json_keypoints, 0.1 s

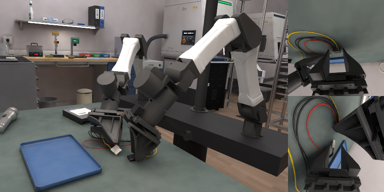R 530 110 29, 58 59 -56, 38 41 83, 34. L 505 175 15, 52 -29 -80, 42 90 -5, 42. Camera 884 602 312, -66 -72 -23, -74 66 6
{"right": {"points": [460.3, 39.5, 95.8, 520.0, 99.3, 6.4, 540.4, 121.4, 51.0]}, "left": {"points": [442.2, 210.0, 110.9, 518.1, 203.5, 13.1, 491.8, 147.2, 16.2]}}

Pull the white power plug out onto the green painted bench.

{"right": {"points": [442.1, 30.3, 92.8, 500.4, 88.9, 1.7, 521.8, 111.4, 45.7]}, "left": {"points": [436.3, 212.0, 121.9, 508.0, 206.5, 20.9, 481.7, 150.1, 24.5]}}
